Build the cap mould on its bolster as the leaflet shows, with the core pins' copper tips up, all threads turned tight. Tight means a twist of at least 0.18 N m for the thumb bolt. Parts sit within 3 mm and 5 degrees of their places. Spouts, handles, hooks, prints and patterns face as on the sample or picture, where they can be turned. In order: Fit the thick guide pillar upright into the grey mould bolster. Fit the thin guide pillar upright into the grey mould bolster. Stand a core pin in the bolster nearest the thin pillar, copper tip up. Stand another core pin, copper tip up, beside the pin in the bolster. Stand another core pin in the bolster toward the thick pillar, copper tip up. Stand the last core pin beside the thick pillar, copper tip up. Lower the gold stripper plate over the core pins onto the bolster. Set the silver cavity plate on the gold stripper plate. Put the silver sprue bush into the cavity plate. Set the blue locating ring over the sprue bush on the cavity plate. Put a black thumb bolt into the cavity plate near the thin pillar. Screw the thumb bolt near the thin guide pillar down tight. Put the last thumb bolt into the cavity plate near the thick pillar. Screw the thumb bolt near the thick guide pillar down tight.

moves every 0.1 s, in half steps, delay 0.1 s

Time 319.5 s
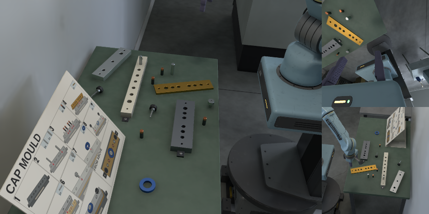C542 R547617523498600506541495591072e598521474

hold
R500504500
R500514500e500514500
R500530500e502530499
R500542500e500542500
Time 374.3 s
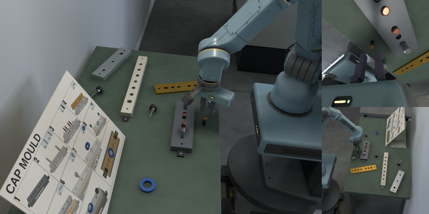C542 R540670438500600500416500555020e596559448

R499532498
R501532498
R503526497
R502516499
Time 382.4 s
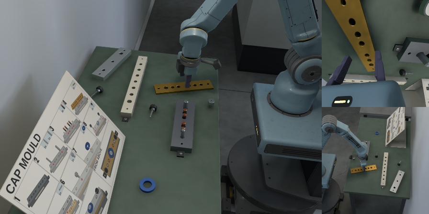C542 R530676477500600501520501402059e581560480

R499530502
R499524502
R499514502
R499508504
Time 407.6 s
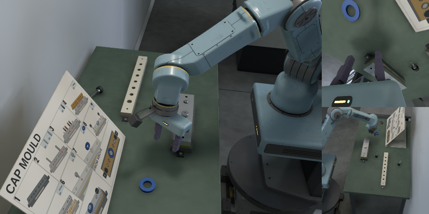C542 R503665399489599488423499564052e579577431

R461528421489504507500
R467530438491502506500
R476528457
R488522476497500503500
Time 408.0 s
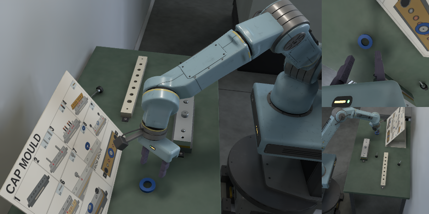C542 R495671383484597482425500566052e573588423

R493512489
hold
R500502500
hold
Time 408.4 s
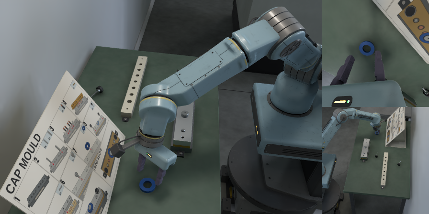C542 R494673381483597481425500566052e572591421

hold
R499506498
R499514498
R498526499
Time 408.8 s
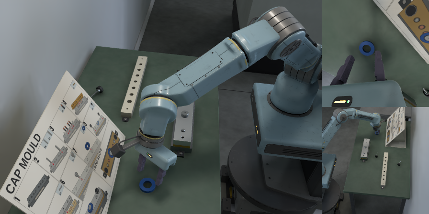C542 R494674381483597481425500566052e572591421

R497532497
R499532496
R501526496
R501514498498500501500
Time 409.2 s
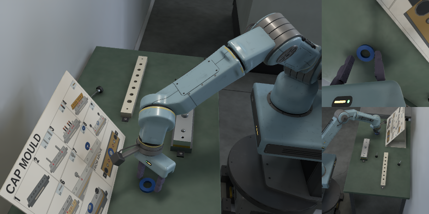C542 R494680380483597481425500566052e570594420

R501508498
hold
hold
R500498500500500500460
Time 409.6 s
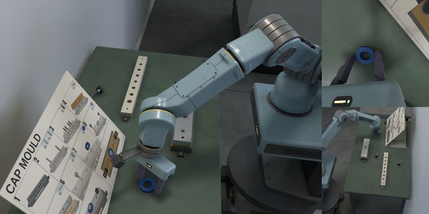C542 R494682380483597480425500566052e570595419

R500500500500500500460
R499500498500500500460
R499500498500500500460
R500500500500500500490
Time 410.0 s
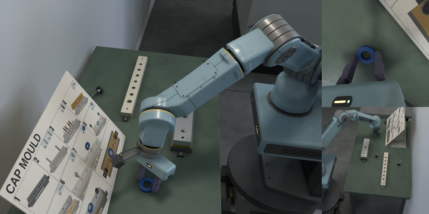C542 R494682380483597480425500566042e570595419

R500500500500500500490
R500500500500500500490
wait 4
R501492502
R501484504
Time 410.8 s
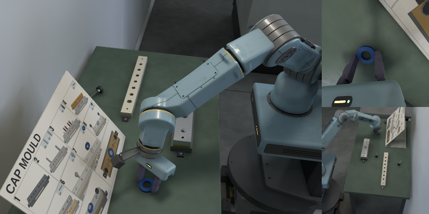C542 R494682380483597480425500566041e570595419

R508468514500502500500
R513458528
R523450548500502500500
R532454566499504498500
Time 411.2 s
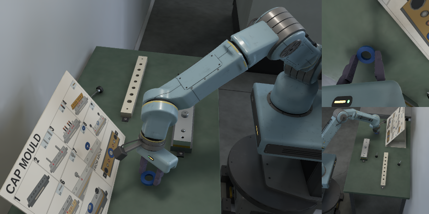C542 R495676383482596480425500567041e572590422

R539456579
R541462584502504499500
R542466588502504499500
R542470590500504500500e533442562
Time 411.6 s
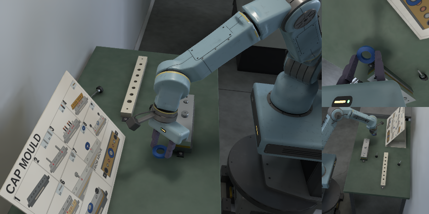C542 R503666399482597481427500569041e580576431

R541474593500504500500e531448564
R542478590502504499500
R542486590502504499500
R541494586499506498500
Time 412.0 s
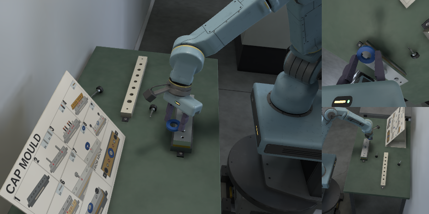C542 R513661419481597482429500571041e587564445

R533506572
R525516556500502500500
R515518535
R508514516500502500500
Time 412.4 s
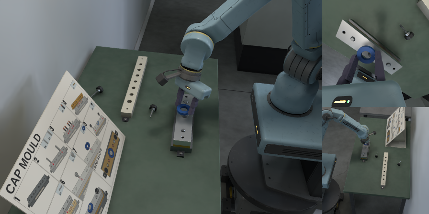C542 R520661435481597482431500573041e591559454

R503508505
hold
R500500500
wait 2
R500502500
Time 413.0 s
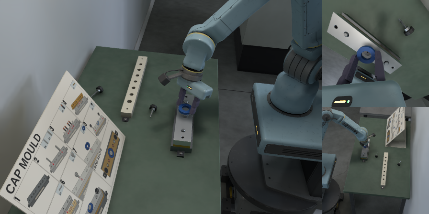C542 R521663437481597482432500573041e591559455

R500504500
R500508500
R500512500
R500514500
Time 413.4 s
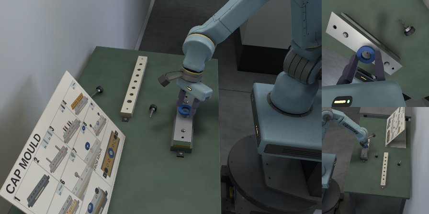C542 R521665437481597482432500573041e590559454

R500514500
R500514500
R500514500
R500510500
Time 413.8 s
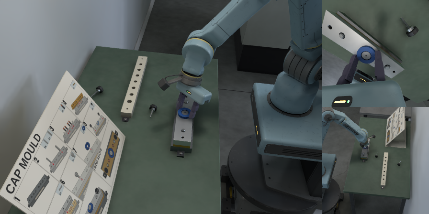C542 R521668437481597482432500573041e588560454

R500506500
hold
hold
R500502500500500500511
hold
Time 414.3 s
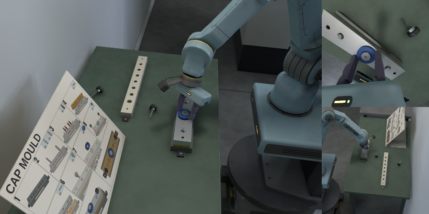C542 R521669437481596482432500573041e587561454

hold
hold
R500498500
R499494502
R497486503502494499500
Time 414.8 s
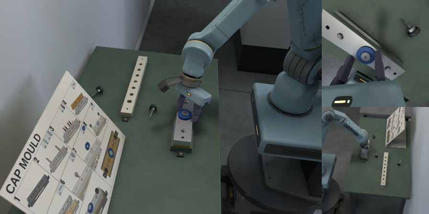C542 R521669437481597482432500573052e587561454

R495476505502484499500
R495474505503466497483
R494478508507442494500
R490488511511426495500
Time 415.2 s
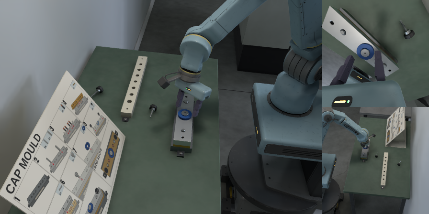C542 R520665438485597481422500563052e588560456

R489496513514416496500
R491500513514414496500
R489502513516412498500
R488502516515412502500
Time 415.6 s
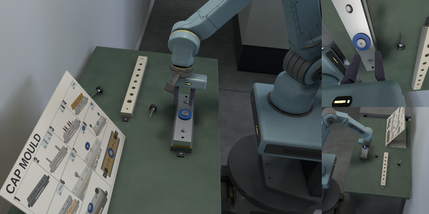C542 R519663440499599485400500508035e583562459

R487504514514412505500
R488502516512412507500
R485502514513412509500
R485504514511414512500
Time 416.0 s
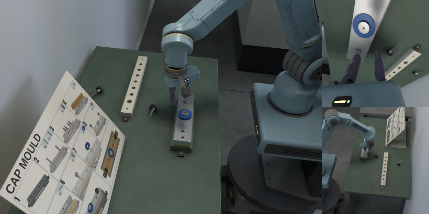C542 R516664444502600497417500444035e579564461

R485506512509412512500
R485504512505412513500
R482504511504412515500
R482504511502412516500
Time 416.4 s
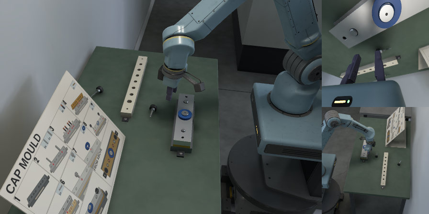C542 R512665447493600502469500405035e578563464

R486506508500414515500
R486506508498412515500
R486508508495412514500
R486508508491412513500
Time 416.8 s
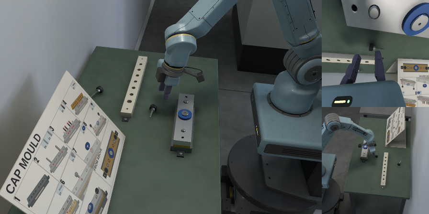C542 R509666449483598494535500406035e576563473

R487510507488412511500
R489512507488414509500
R489516507489420507500
R491518506489436507500
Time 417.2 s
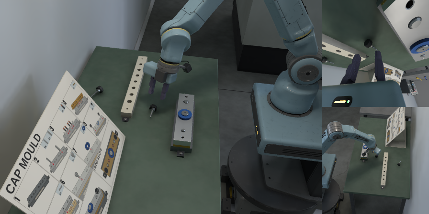C542 R506669450485596476585499447035e570567491

R495516503493458504500
R499510502496476501500
hold
hold
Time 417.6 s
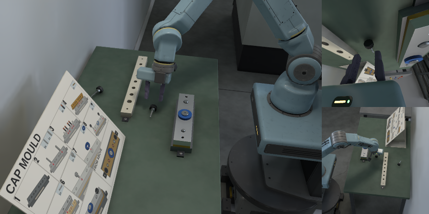C542 R505672451493594466598500480035e564574502

hold
R499506498
R499516498
R499526496
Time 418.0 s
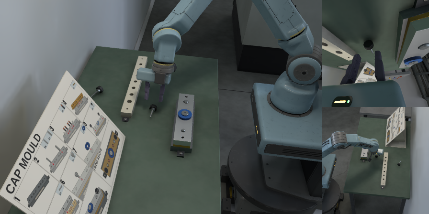C542 R505673451493594466598500480035e564574502

R499532496
R499532496
R499524496
R497516497
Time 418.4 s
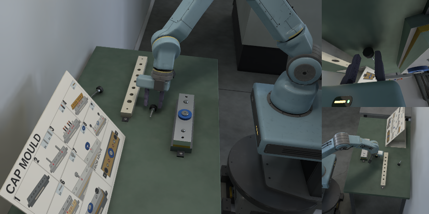C542 R505679450493594466598500480035e560577501

R496508499
hold
hold
R500500500500500500465
hold
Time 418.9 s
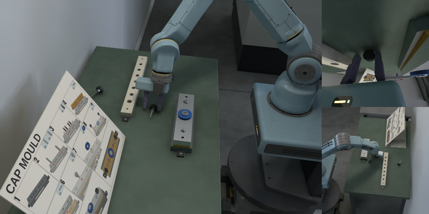C542 R504681450493594466598500480035e559579501

hold
hold
hold
hold
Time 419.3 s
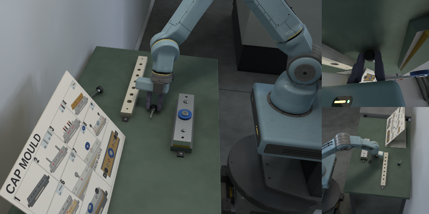C542 R504681450493594466598500480024e559579501

hold
hold
R500492500
R502482499502498499500
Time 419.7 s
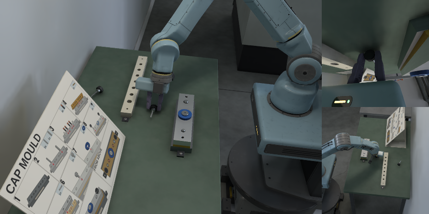C542 R504681450493594466598500480024e559579501

R505466495508494498500
R511452485518490497500
R518444473534480497500
R526444464547472496500e526468409
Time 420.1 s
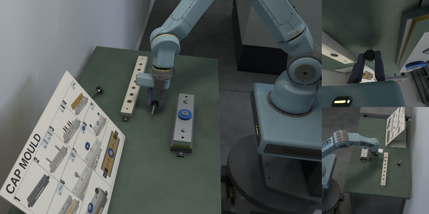C542 R505674449495596472599500484024e562574497

R528452458555468498500e522476401
R530458457560466501500
R529462453561464505500
R527466454560464509500
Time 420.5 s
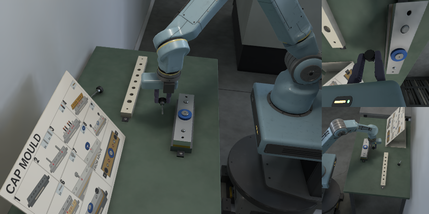C542 R511663440499599510600500507024e568569476

R525470452560464515500
R525474452558462518500
R522478451555464521500
R522480449554464525500
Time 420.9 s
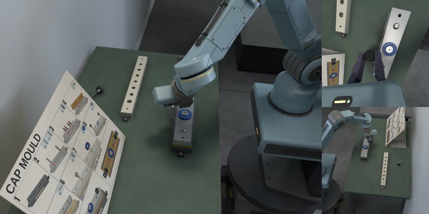C542 R516656430482585549594500534024e573569455

R524486448553464530500
R522494449550464532500
R518506452543468530500
R515516461534476526500
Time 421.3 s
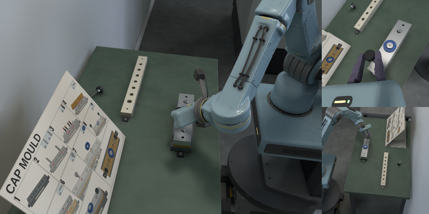C542 R521653419451554568581501558024e580572437

R510520475521484517500
R505516488508492508500
R501510498503498503500
hold
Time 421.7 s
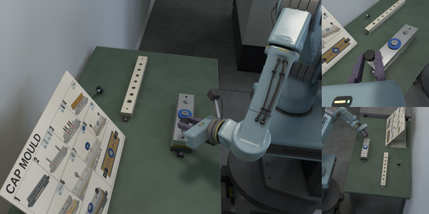C542 R524656413436535568573500568024e583578426

hold
hold
R499502498
R499506498499500498500
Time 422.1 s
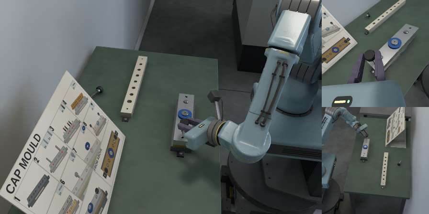C542 R524657413436534569573500568024e583578425

R500512500
R500516500501500498500
R500522500
R500526500
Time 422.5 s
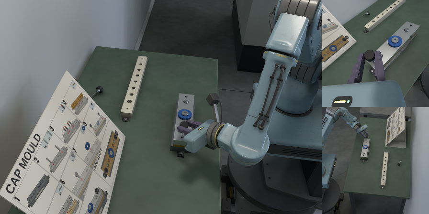C542 R523660412436535569573499568024e582579424

R500530500
R502530499
R500520500
R500510500
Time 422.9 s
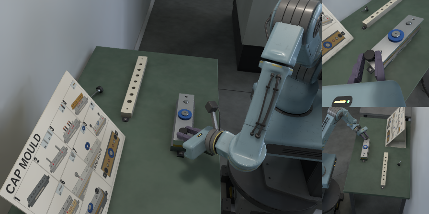C542 R524666413436535569573499568024e580583422

R499506498
hold
hold
R499502498500498500514
hold
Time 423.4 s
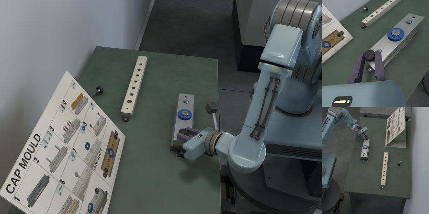C542 R524666413436534569573499568024e580584421

R498502499
hold
R498500499
R500496500
R500484500498498499500
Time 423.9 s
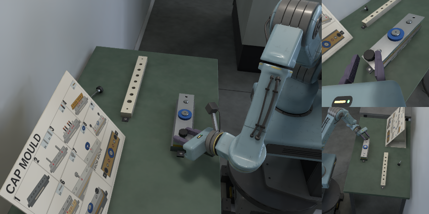C542 R524666413436534569573499568038e580584421

R501468502495498495500e503472528
R499462502485490483500e503454557
R495464503471480466500
R495474503461474454497
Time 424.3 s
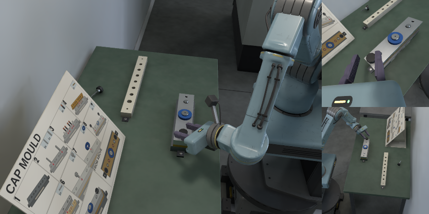C542 R524661413436542564570498571038e581578428

R494488502459470447497
R496498499459470445497
R498502501462470442500
R500506500468470440500
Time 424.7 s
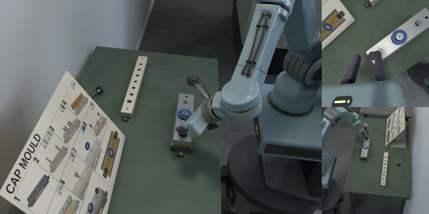C542 R523658413449579534553498585035e580566451

R498508501470470440500e448512586
R499514502475472443500
R499526504480474447500
R501534502486482462500
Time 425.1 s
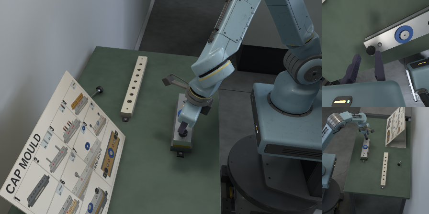C542 R523659414483598507533499594035e571567468

R501534502493492481500
R502526499
R501518502
R500508500
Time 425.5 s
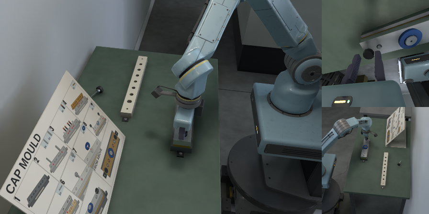C542 R523666414500600500524500597035e562574473

hold
hold
R503502495500530500500
R506502490500554500465
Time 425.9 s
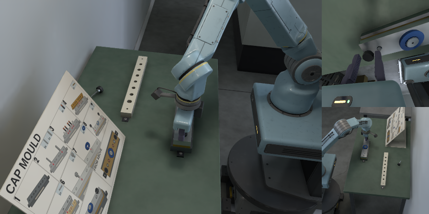C542 R523667414500600500524500597035e561574473

R506500490502538499500
R501500498500514500500
hold
hold
